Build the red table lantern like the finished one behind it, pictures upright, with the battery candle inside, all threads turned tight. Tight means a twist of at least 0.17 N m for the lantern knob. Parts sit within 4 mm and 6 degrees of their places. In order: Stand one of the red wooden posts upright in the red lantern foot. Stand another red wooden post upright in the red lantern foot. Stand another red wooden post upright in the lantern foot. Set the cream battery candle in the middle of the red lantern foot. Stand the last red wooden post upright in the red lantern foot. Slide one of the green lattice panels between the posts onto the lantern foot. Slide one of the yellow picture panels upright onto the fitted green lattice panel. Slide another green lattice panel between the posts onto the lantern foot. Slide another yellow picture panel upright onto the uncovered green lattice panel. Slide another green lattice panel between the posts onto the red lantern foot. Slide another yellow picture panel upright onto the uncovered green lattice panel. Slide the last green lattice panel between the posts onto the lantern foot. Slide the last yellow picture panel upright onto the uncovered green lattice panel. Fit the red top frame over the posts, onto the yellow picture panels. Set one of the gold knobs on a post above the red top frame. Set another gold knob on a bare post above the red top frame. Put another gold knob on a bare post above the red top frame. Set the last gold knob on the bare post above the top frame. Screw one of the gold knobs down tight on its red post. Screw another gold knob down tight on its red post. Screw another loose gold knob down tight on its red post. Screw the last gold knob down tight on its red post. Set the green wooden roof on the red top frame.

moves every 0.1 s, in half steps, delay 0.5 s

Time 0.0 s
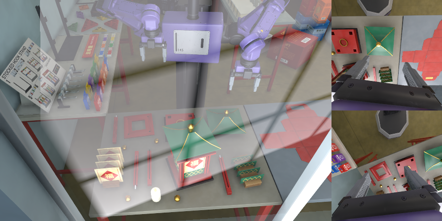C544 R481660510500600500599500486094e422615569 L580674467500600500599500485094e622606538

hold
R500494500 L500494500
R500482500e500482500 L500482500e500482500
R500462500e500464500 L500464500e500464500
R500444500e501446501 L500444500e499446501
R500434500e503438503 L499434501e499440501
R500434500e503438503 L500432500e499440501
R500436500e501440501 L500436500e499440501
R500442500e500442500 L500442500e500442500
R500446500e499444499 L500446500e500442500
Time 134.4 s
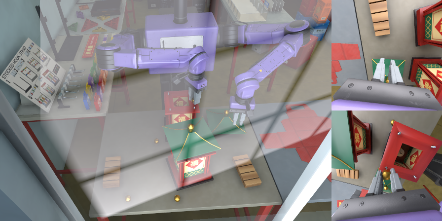C544 R526681456500600500446500584023e442621457 L572697437500600500401500515016e633622491

hold
hold
R501508501e504514496
R503518500
R503530500
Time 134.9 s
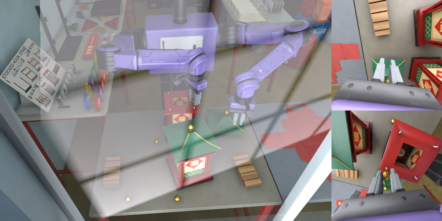C544 R526682456500600500446500584023e442622457 L572697437500600500401500515016e633622491

R501534499499500501500
R500532500
R500526500
R500518500500500500500
R500514500
hold
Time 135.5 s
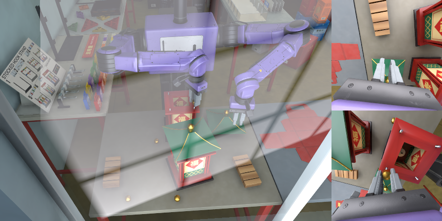C544 R527684456500600500446500584023e443625456 L572697437500600500401500515016e633622491

hold
hold
R500502500
R499496501
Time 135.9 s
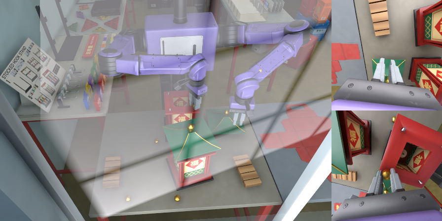C544 R527688456500600499446500584023e443627456 L572697437500600500401500515016e633622491

R497492500
R496492499
hold
R497498500
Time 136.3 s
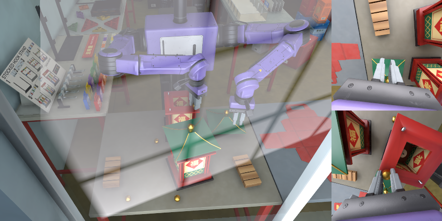C544 R527688456500600500446500584023e443627456 L572697437500600500401500515016e633622491

R499504501
R500510500
R500512500
R500512500
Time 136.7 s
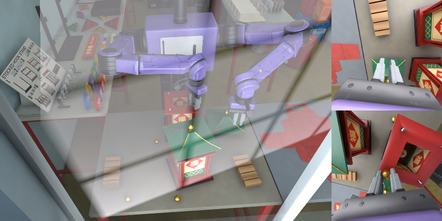C544 R527688456500600500446500584023e443626456 L572697437500600500401500515016e633622491

hold
hold
hold
hold
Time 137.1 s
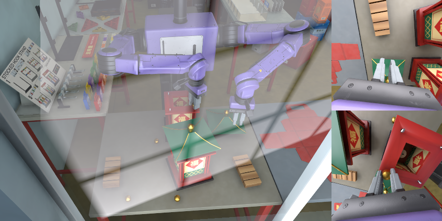C544 R526688456500600500446500584023e443626456 L572697437500600500401500515016e633622491

R500502500
hold
hold
R500502500500500500515
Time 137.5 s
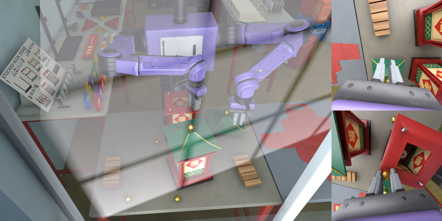C544 R526689456500600500446500584023e443627456 L572697437500600500401500515016e633622491

Re499508499
hold
hold
hold
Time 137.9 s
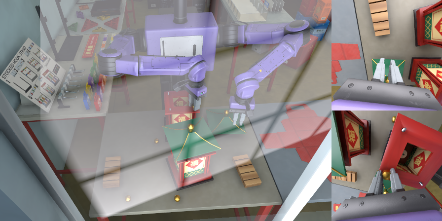C544 R527690456500600500446500584023e443627456 L572697437500600500401500515016e633622491

hold
R499496501
R499486501
R497470500
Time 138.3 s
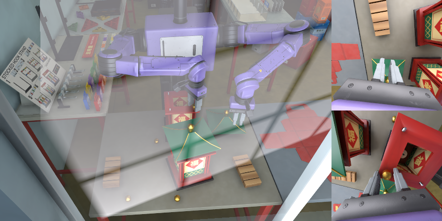C544 R527690456500600500446500584038e443628456 L572697437500600500401500515016e633622491

R494458497500502500500
R486452495500504500500
R460460481500512500500e461480512
R430474469500522500500e431490517
R393488453500534500500e400500526
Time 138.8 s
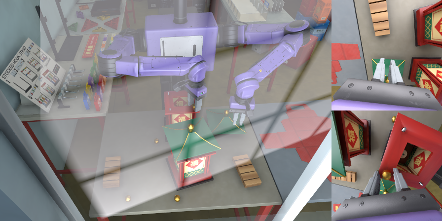C544 R526690456500600500446500584038e443628456 L572697437500600500401500515016e633622491

R369498443500540500500e381506538
R356510437500546500500e375516547
R353522437500546500500e380524554
R354542438501548501500e392532555
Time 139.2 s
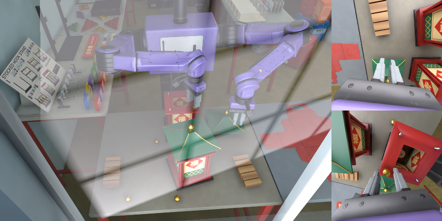C544 R525683455500600500448500585038e441623457 L572697437500600500401500515016e633622491

R357556441501546501500e401538557
R367566445501544501500e415544554
R382568450500538503500
R409558462500528503500
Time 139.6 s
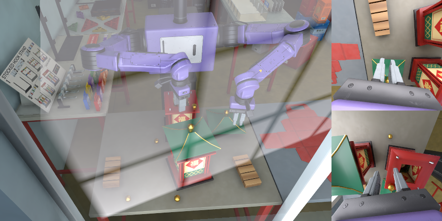C544 R507682447500600500465501594038e424624462 L572697437500600500401500515016e633622491

R437542473499520501500
R466524487
R484510493499506501500
hold
